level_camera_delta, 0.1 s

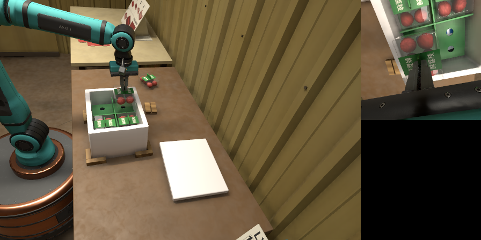R -158 597 862, 0 100 0, -94 0 -33, 3. Base. Camera 810, 10 65 75, 99 -15 0

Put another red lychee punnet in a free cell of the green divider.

R499547500500500500497 B500500500
